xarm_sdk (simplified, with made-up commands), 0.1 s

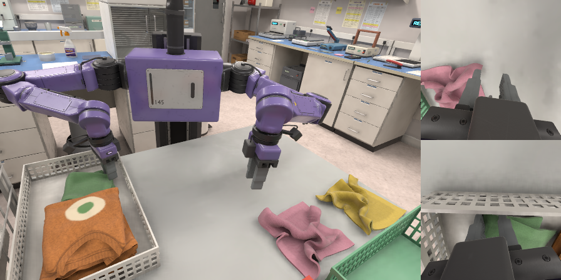R 325 -211 807, -4 3 -100, 80 60 -1, 25. L 493 218 912, 1 -7 -100, -100 -7 -1, 34. Base. Camera 973 39 1319, -86 10 -51, 8 100 5
right.set_servo_cartesian([325.0, -210.6, 807.4, -179.3, -3.0, 127.0])
right.set_gripper_position(230)
left.set_servo_cartesian([492.5, 218.2, 911.6, -179.7, -4.0, -85.7])
left.set_gripper_position(309)
base.move(0.0, 0.0, 0.0)

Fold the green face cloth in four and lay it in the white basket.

right.set_servo_cartesian([328.2, -208.0, 806.3, -179.3, -3.0, 127.0])
right.set_gripper_position(211)
left.set_servo_cartesian([492.7, 218.2, 911.6, -179.7, -4.0, -85.7])
